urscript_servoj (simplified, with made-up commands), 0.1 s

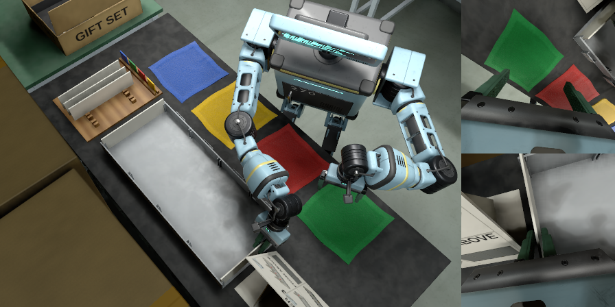R joints 105 -5 -81 49 47 -86 81, 682 -12 61, 43 -22 -87, -46 -89 0, 16. L joints 108 35 -61 107 91 -115 70, 469 171 207, 0 0 -100, 0 -100 0, 110. Torso joints 421. Base. Camera 1140 69 1479, -46 -18 -87, -36 93 0
right: servoj([1.8245, -0.0870, -1.4172, 0.8519, 0.8219, -1.4923, 1.4187])
right: rq_move(219)
left: servoj([1.8832, 0.6113, -1.0666, 1.8589, 1.5915, -2.0132, 1.2276])
left: rq_move(0)
set_torso([0.421])
set_base([0.000, 0.000, 0.0000])

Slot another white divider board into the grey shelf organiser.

right: servoj([1.8379, -0.0823, -1.4072, 0.8700, 0.8267, -1.5145, 1.4193])
left: servoj([1.8828, 0.6115, -1.0666, 1.8598, 1.5917, -2.0131, 1.2282])
